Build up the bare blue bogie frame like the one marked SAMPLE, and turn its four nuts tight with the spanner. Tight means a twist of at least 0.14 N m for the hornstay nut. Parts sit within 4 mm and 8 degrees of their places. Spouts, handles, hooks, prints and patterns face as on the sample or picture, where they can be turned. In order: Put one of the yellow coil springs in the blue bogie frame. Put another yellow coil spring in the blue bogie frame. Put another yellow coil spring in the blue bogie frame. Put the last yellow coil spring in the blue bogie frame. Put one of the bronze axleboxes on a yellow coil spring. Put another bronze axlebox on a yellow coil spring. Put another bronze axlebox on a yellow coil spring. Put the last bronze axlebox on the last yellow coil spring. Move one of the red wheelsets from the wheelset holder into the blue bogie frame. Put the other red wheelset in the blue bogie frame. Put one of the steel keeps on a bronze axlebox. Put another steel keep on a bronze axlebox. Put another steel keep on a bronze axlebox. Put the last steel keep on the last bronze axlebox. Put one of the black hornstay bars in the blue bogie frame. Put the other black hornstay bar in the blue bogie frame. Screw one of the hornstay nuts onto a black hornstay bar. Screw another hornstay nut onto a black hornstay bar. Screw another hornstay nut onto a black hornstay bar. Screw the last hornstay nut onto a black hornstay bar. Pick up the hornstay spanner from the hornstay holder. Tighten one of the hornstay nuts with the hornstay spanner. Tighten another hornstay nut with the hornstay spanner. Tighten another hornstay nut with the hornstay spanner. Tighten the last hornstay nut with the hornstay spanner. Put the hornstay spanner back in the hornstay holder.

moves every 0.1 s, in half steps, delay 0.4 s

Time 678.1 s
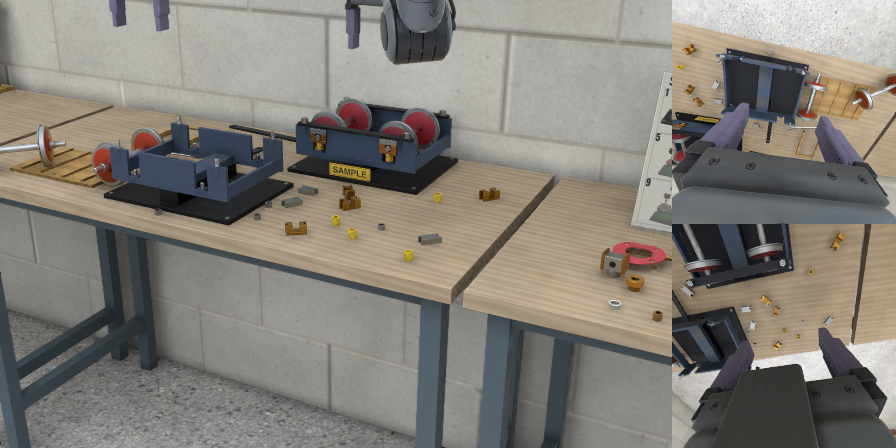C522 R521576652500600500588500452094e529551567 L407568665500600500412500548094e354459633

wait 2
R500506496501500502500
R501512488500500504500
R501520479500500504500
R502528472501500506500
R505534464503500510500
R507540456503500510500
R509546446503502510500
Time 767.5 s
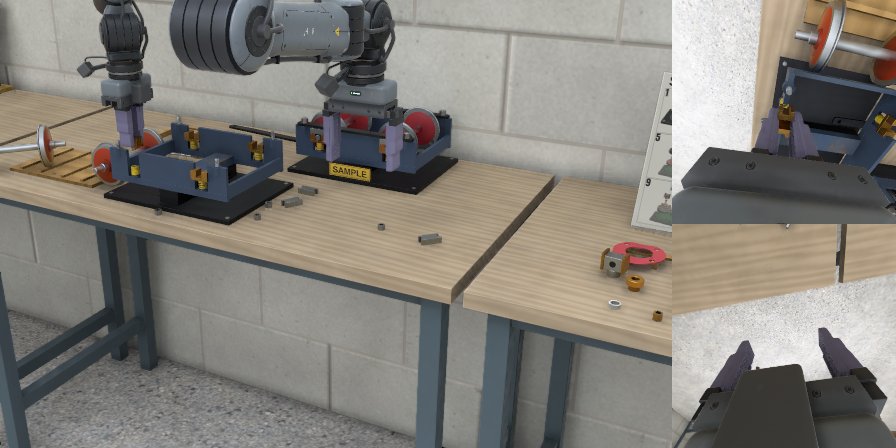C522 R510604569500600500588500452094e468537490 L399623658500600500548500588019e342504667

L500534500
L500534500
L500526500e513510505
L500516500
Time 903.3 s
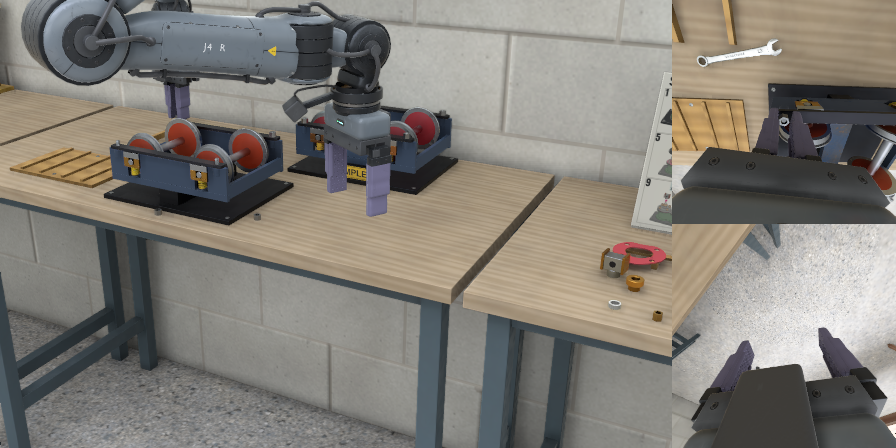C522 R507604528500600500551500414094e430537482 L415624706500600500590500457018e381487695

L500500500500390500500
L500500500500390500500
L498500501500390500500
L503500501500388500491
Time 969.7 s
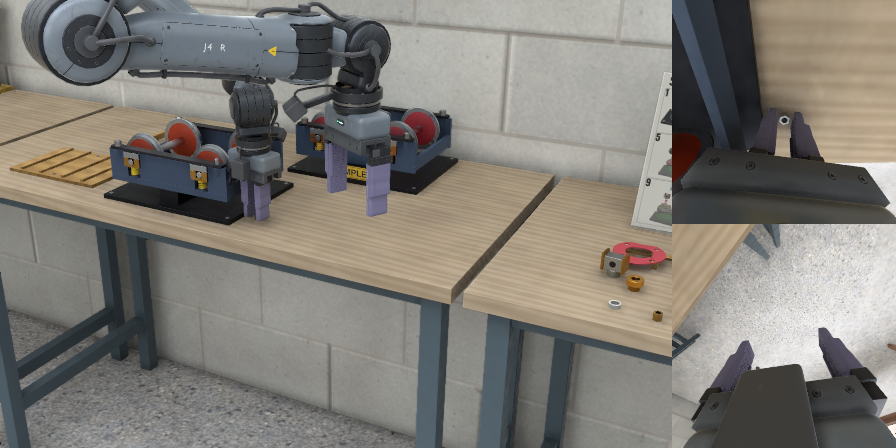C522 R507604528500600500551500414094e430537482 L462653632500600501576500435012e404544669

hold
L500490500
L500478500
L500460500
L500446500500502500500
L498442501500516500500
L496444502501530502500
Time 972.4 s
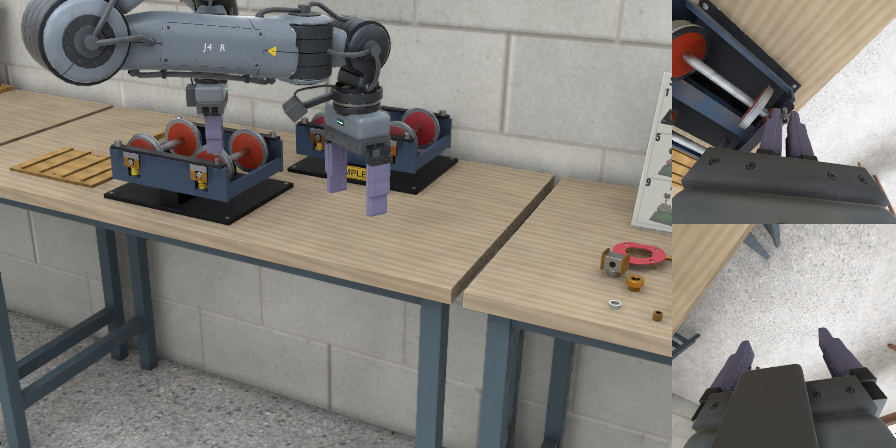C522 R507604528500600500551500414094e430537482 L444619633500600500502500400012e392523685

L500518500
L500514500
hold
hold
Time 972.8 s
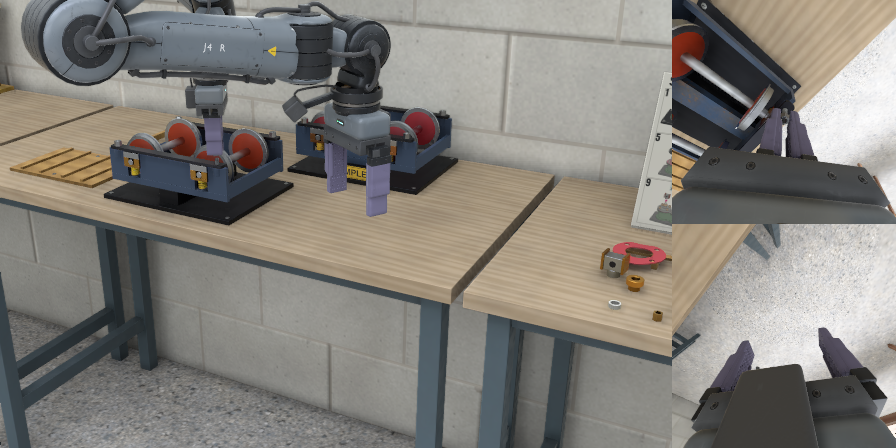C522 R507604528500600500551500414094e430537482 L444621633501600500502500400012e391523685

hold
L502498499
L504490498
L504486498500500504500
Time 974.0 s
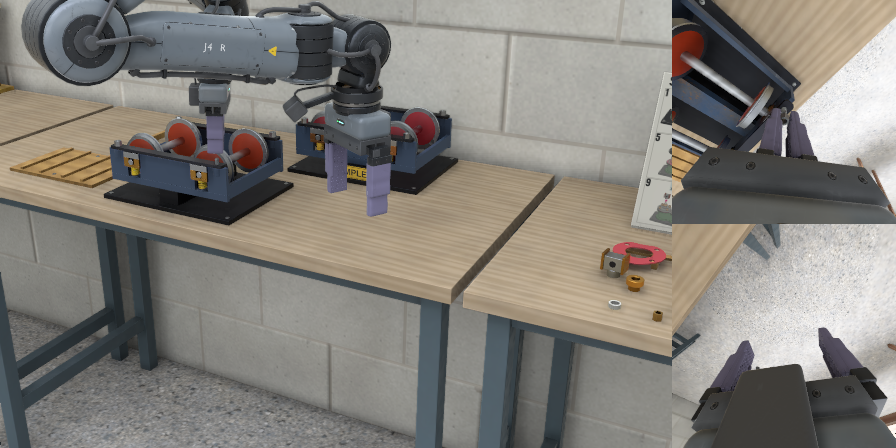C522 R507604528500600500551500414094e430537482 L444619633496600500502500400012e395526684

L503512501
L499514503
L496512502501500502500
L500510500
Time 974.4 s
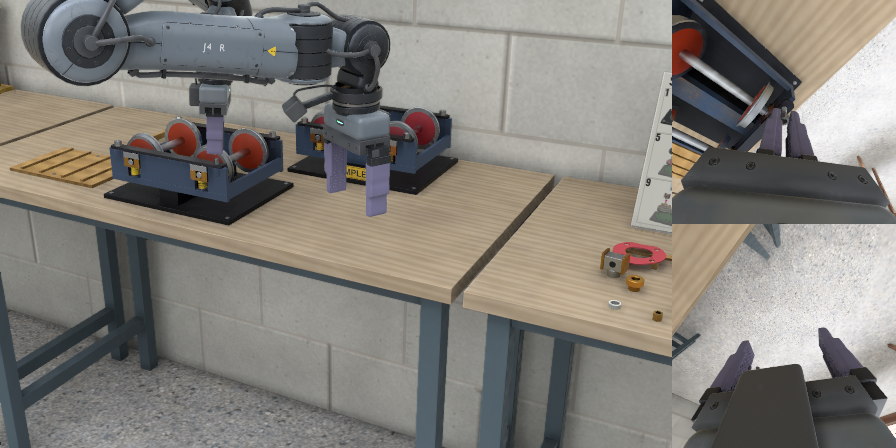C522 R507604528500600500551500414094e430537482 L444620633492600500502500400012e398529683

hold
hold
L502500499
L502492499
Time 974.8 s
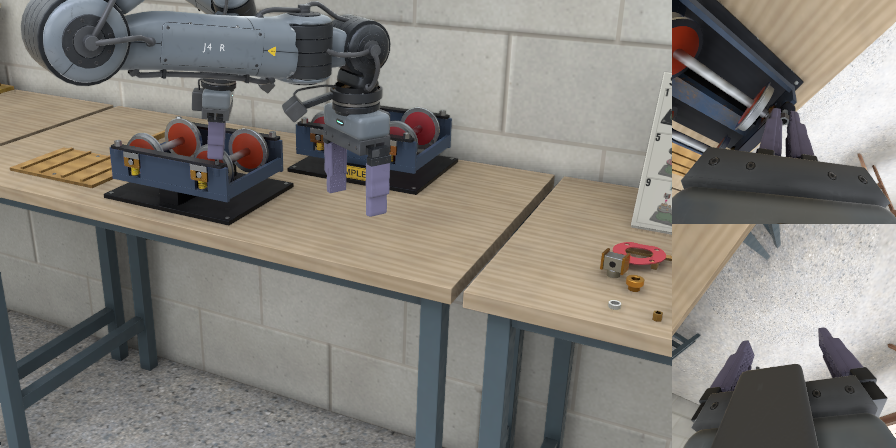C522 R507604528500600500551500414094e430537482 L444622634490600501502501400012e399530682

L502486499
L500486500
L500492500
L500496500
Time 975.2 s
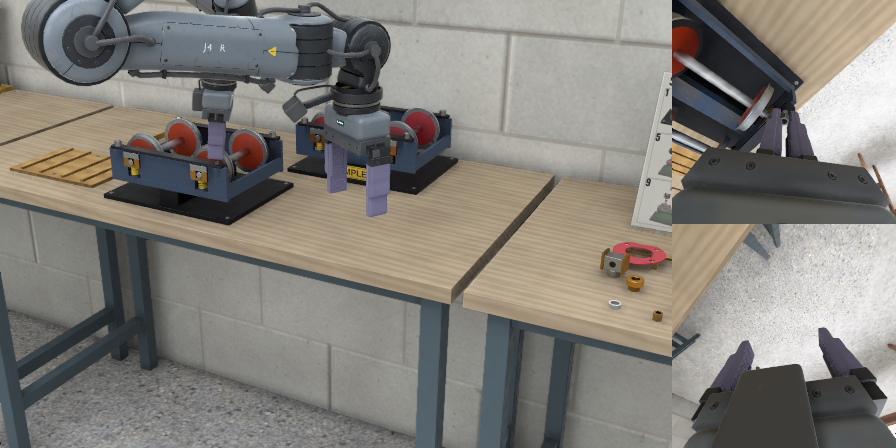C522 R507604528500600500551500414094e430537482 L444622633490600501502501400012e399530682

L500498500
hold
hold
L500506500500500504500
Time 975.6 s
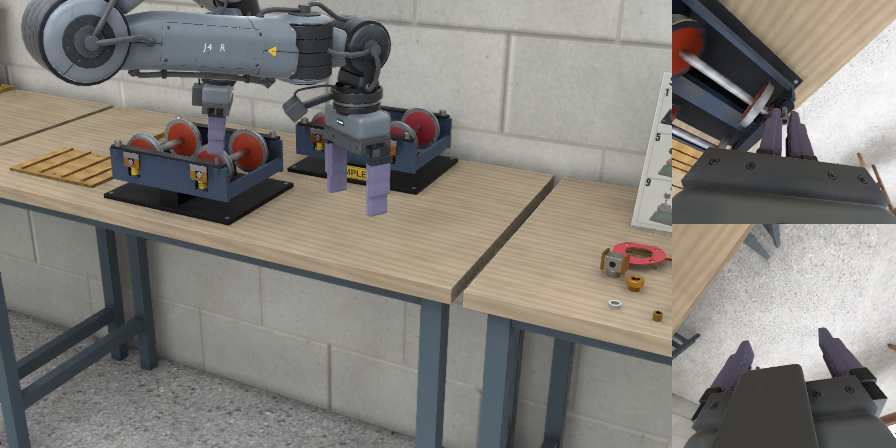C522 R507604528500600500551500414094e430537482 L444620633490600501502501400012e399529683

L502512499501500506500
L501510497500500504500e518506500
L500506500e512496507
L498502501
hold
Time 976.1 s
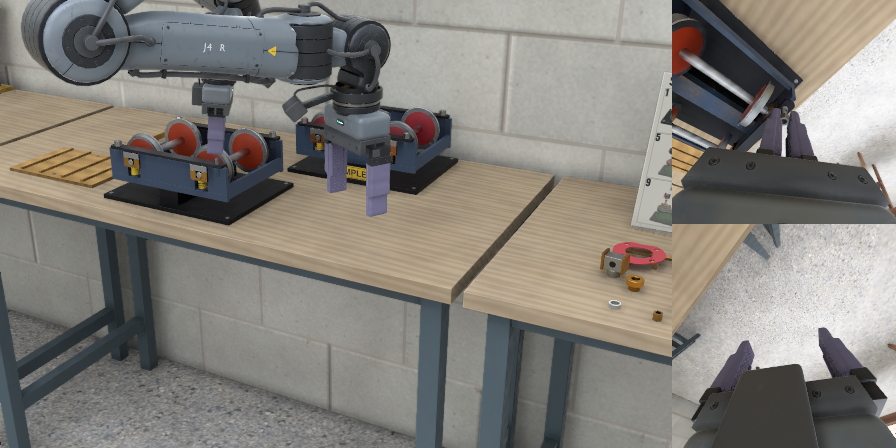C522 R507604528500600500551500414094e430537482 L444620633489599501502501400012e401531682

hold
L500500500
hold
L500502500
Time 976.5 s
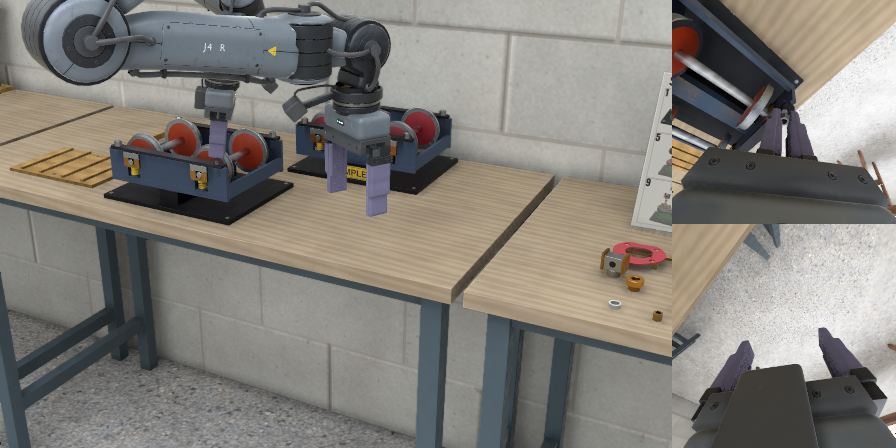C522 R507604528500600500551500414094e430537482 L444622633487599501502501400012e402531683

L500504500
L500506500
L500508500
L500506500
hold
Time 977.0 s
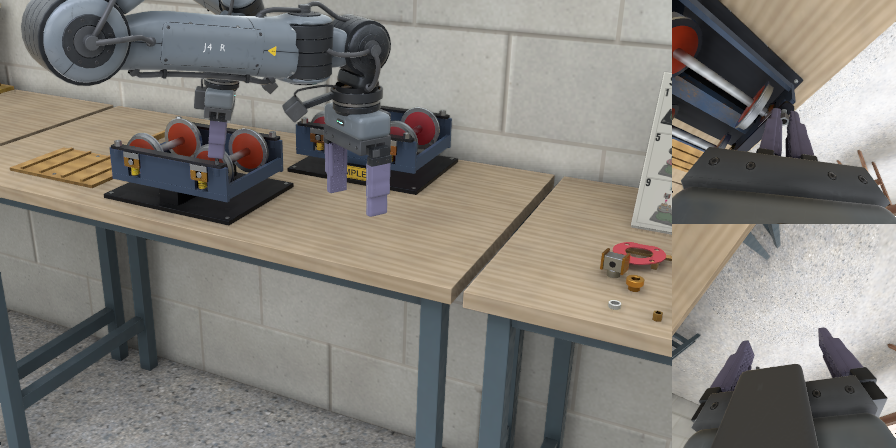C522 R507604528500600500551500414094e430537482 L444622633487599501502501400012e402531683

hold
L500504500
L500506500500500500510
L500504500500500500506
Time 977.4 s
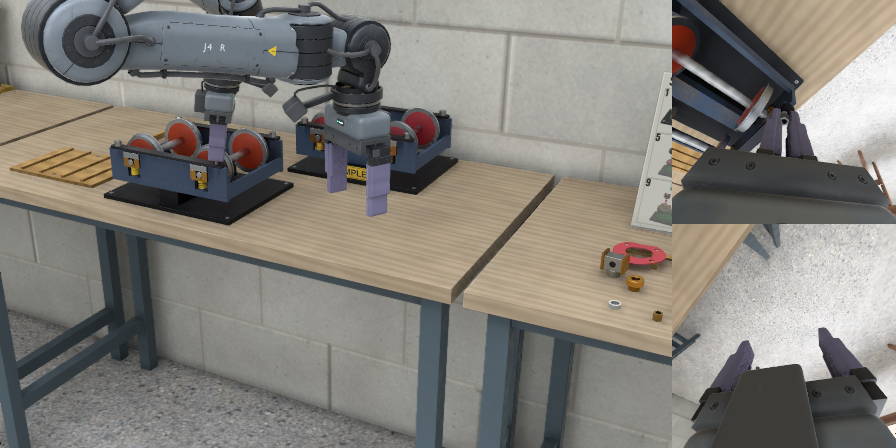C522 R507604528500600500551500414094e430537482 L444623633487599501502501400012e402531682

hold
hold
L500502500499500498500
L501500497499500485500
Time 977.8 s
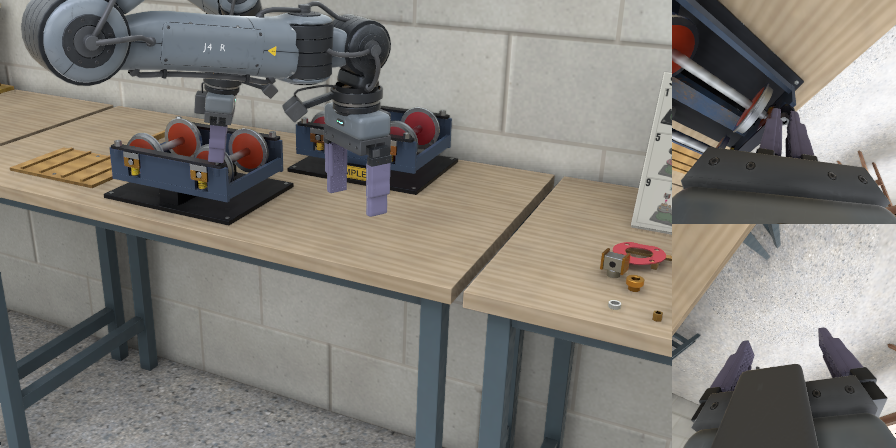C522 R507604528500600500551500414094e430537482 L444624633487599501502501400012e402531682

L502496499498500474500
L497496504500502482500
hold
hold
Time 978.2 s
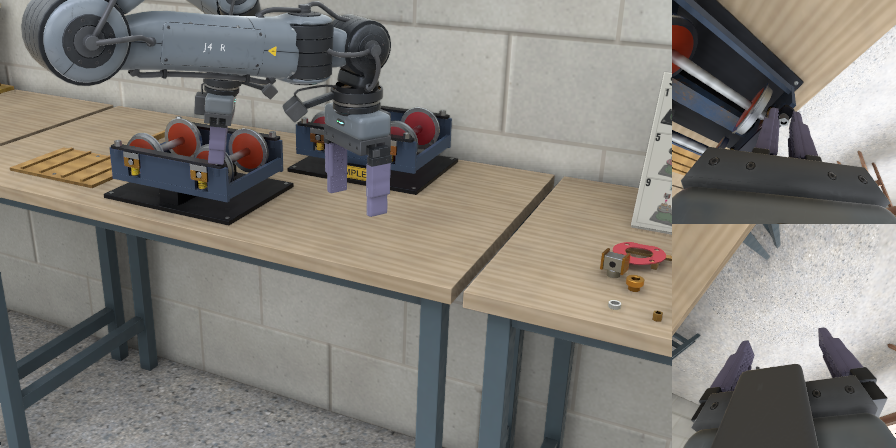C522 R507604528500600500551500414094e430537482 L445624633492600500502500400018e399529683

L499498498499500498500
hold
hold
L500502500500456500500
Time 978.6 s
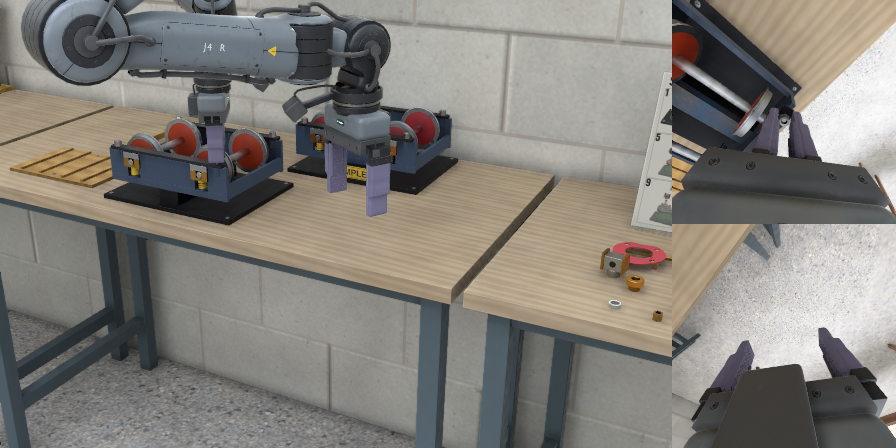C522 R507604528500600500551500414094e430537482 L445624633500600500502500400018e394525685

L498502501500412500500
L500500500500398500500
L502498499500396500500
L500500500500396500500
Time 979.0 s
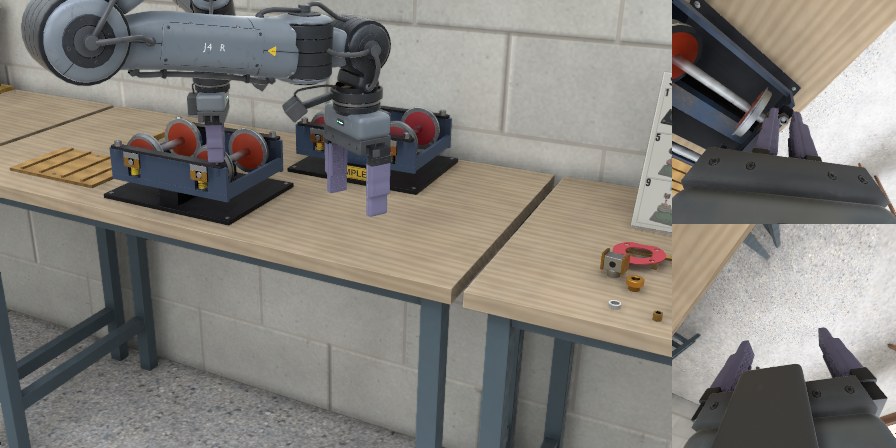C522 R507604528500600500551500414094e430537482 L444624633500600500515500401018e392524684

L498500501501398502500
L501500502501398502500
L503500501500396500500
L500500500500396500500
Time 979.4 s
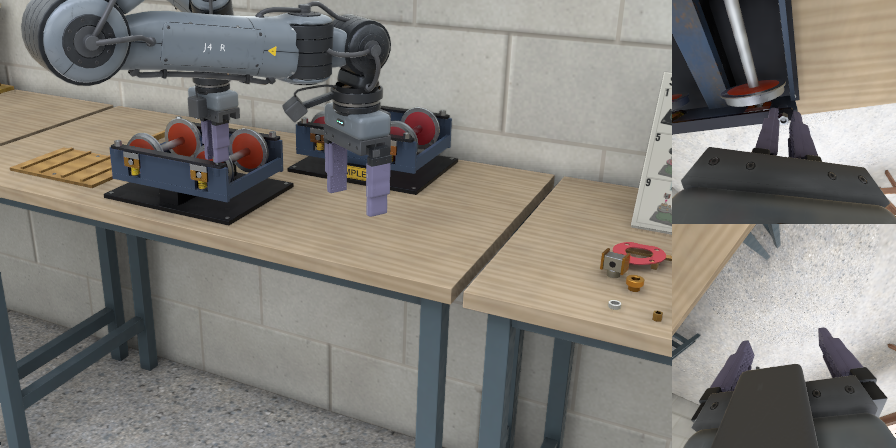C522 R507604528500600500551500414094e430537482 L444624633500600500580500440018e389526682

L500500500500396500500
L500500500500398500500
L500500500500398500500
L500500500500398500500
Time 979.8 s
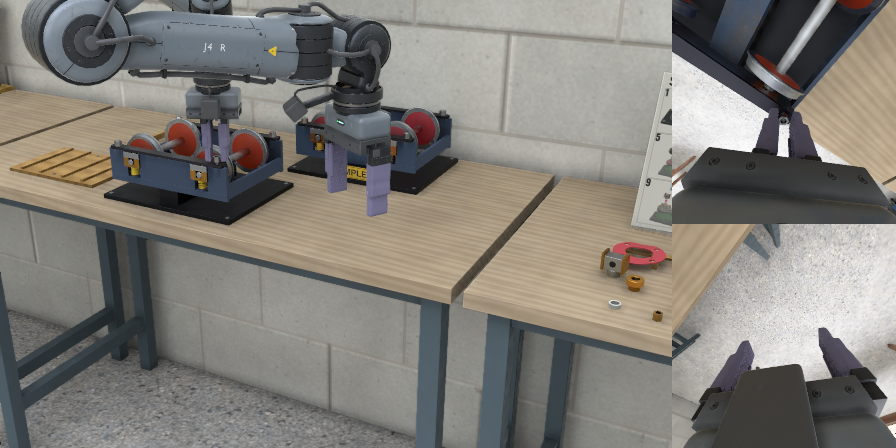C522 R507604528500600500551500414094e430537482 L444624633500600500599500515018e385528678

L500500500500396500491
L500500500500396500500
L500500500501404502500
L500500500501442502500
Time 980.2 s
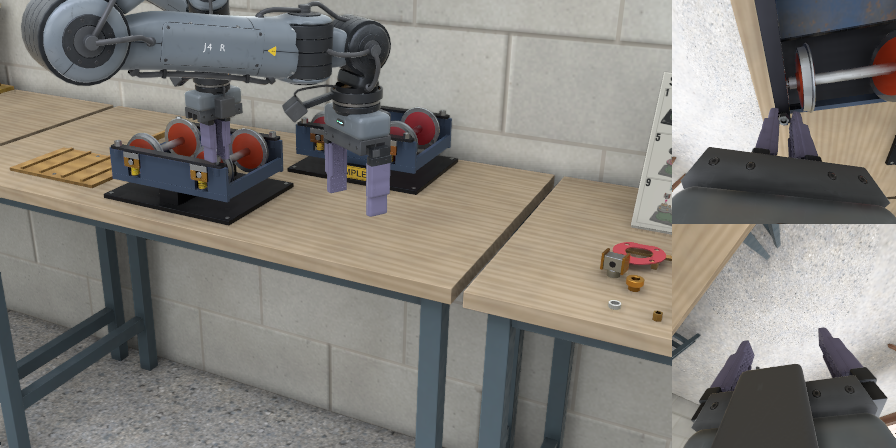C522 R507604528500600500551500414094e430537482 L444624633500600500560500580018e381530673

L500500500500488500500
L500500500500542500500
L500500500500584500500
L500500500500604500500
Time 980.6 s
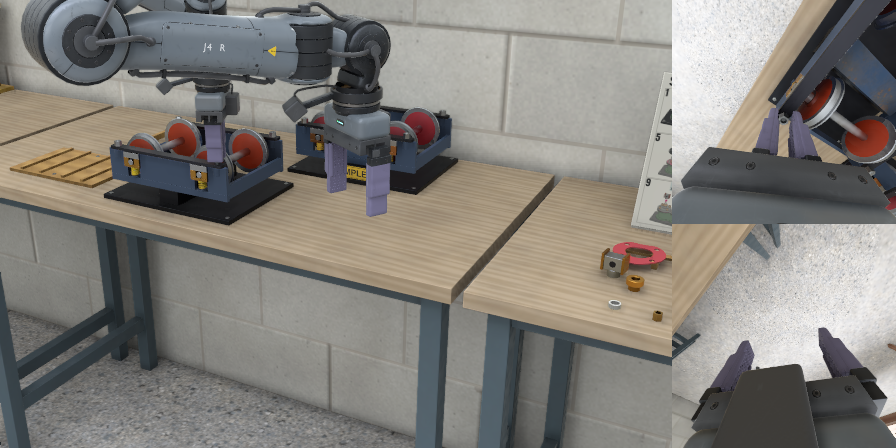C522 R507604528500600500551500414094e430537482 L444624633500600500499500600012e377533667

L500500500500606500500
L500500500500606500500
L500500500500606500500
L500500500500606500500
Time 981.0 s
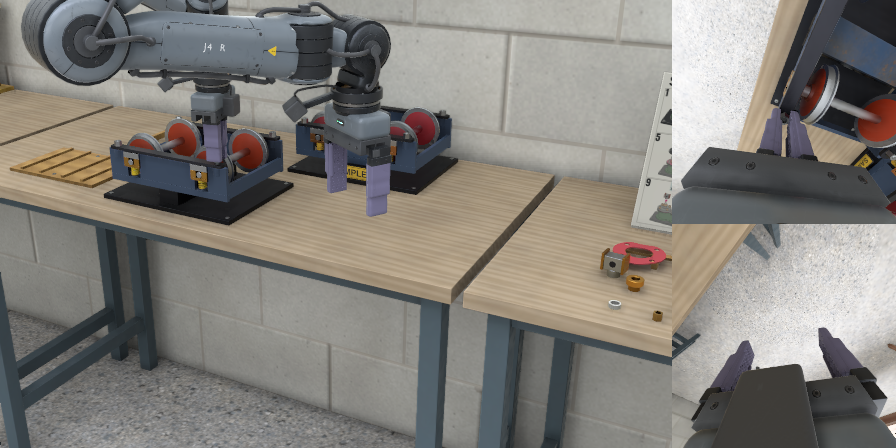C522 R507604528500600500551500414094e430537482 L444624633500600500549500587012e380531672

L500500500500606500500
L500500500500606500500
L500500500500606500500
L500500500500606500500
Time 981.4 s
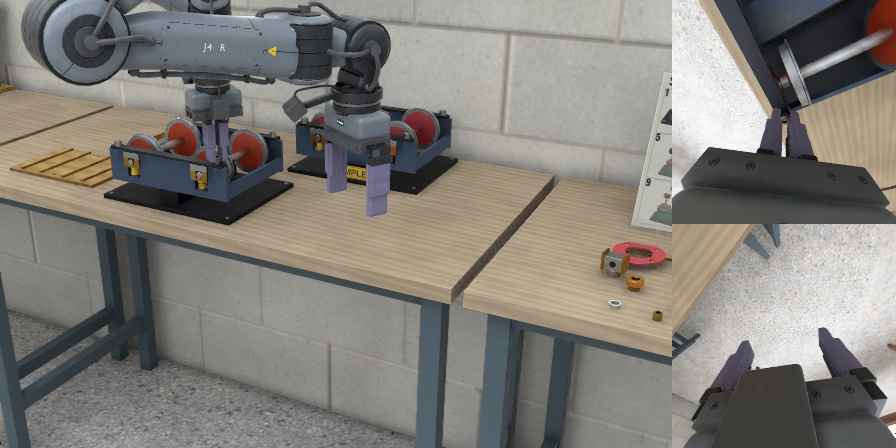C522 R507604528500600500551500414094e430537482 L444624633500600500597500525012e385529677

L500502500500606500500
L500502500500606500500
L500502500500606500500
L500502500498606501500
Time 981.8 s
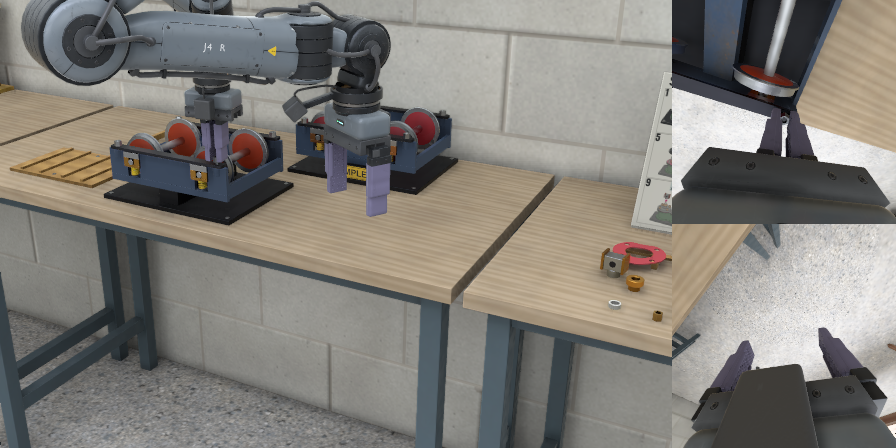C522 R507604528500600500551500414094e430537482 L444624633500600501585501447012e389527681

L500502500498606501500
L502502499500606500500
L502502499499606498500
L502502499499606498500
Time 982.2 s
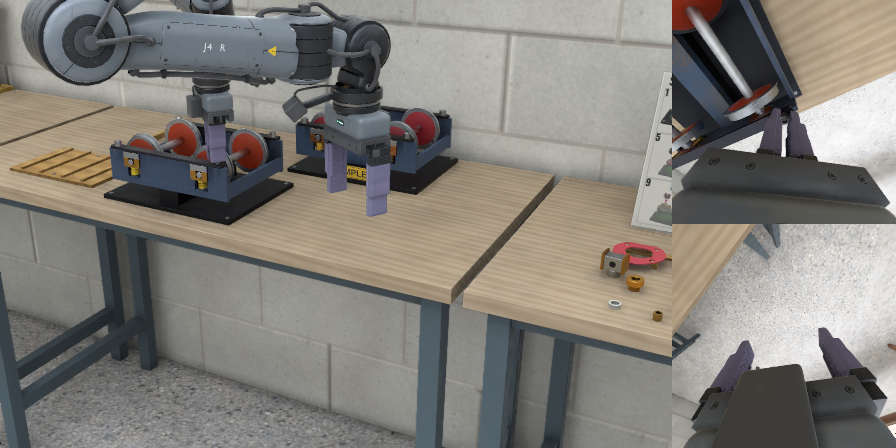C522 R507604528500600500551500414094e430537482 L444624633500600500520500402012e393524684

L502502499500606500500
L502502499500606500500
L502502499500600500510
L502502499500562500506
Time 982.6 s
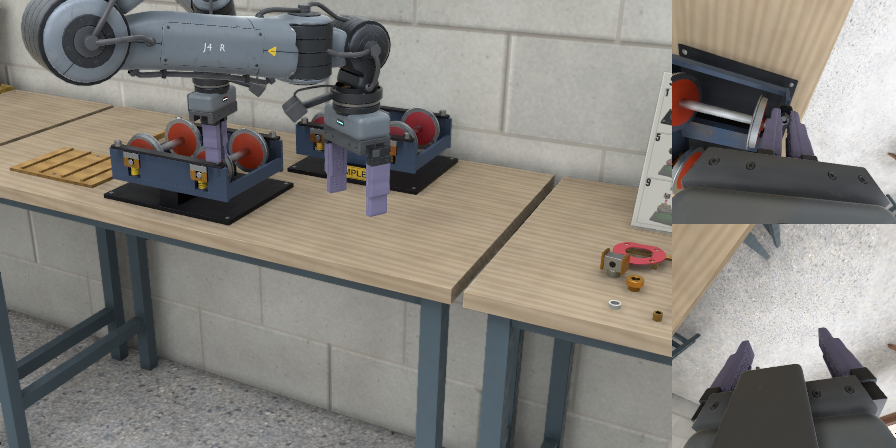C522 R507604528500600500551500414094e430537482 L444624633500600500444500417012e396522687

hold
hold
L499500498500500500500
hold
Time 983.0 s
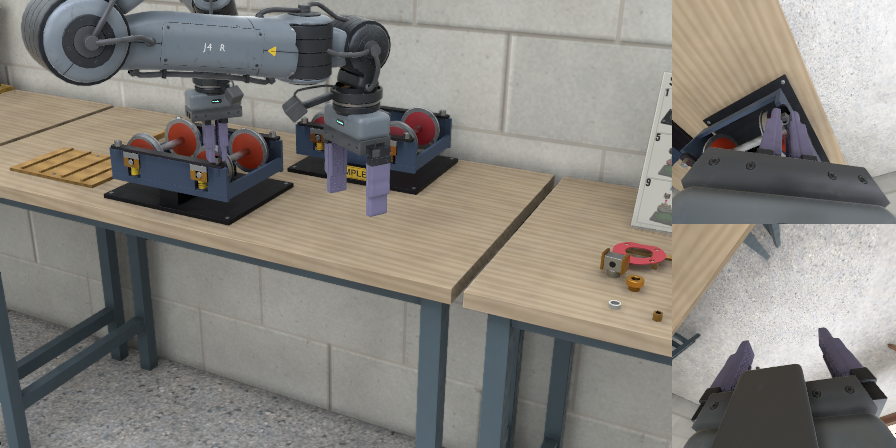C522 R507604528500600500551500414094e430537482 L444624633500600500405500470012e399521689

hold
hold
hold
hold
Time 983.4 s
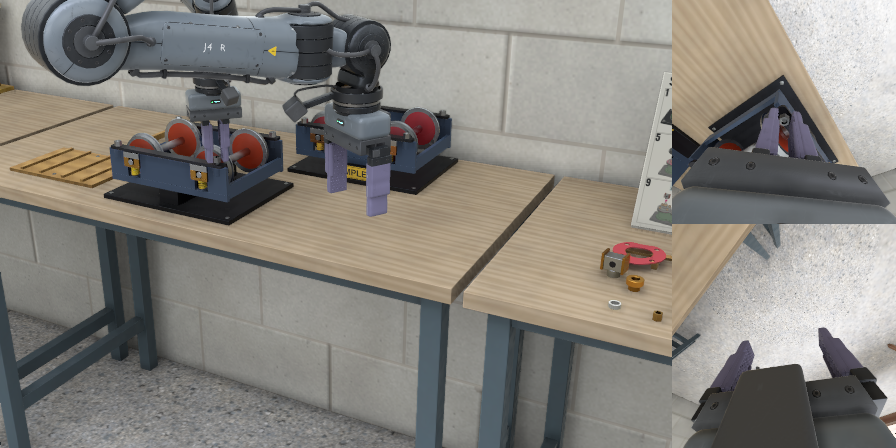C522 R507604528500600500551500414094e430537482 L444624633500600500404500471018e399521689

L500500500500454500500
L500500500500406500500
L500500500500392500500
L500500500500390500500
L500500500500390500500
L500500500500390500500
L500500500500390500500
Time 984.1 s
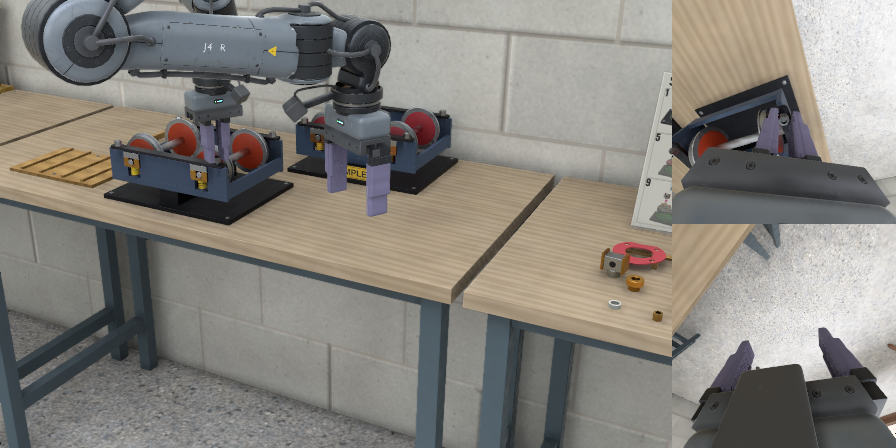C522 R507604528500600500551500414094e430537482 L444624633500600500426500432018e397523687

L500500500500390500500
L500500500500390500500
L500500500500390500500
L500500500500390500500
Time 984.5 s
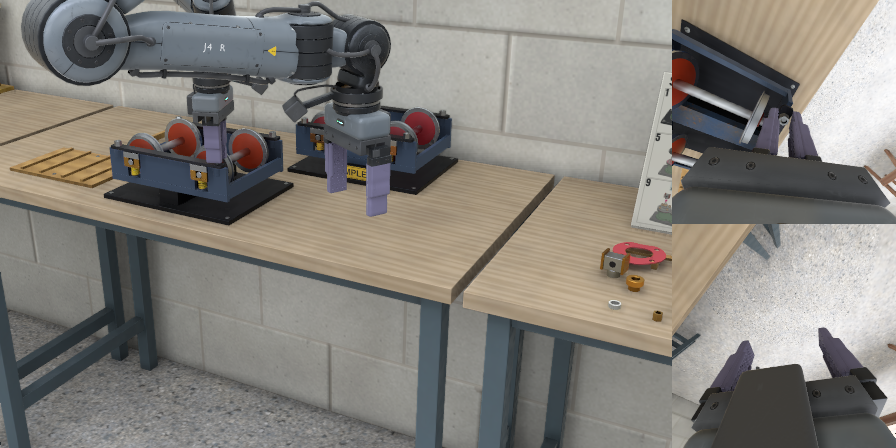C522 R507604528500600500551500414094e430537482 L444624633500600500501500400018e393524685

L500500500500390500500
L500500500500390500500
L500500500500390500500
L500500500500390500500
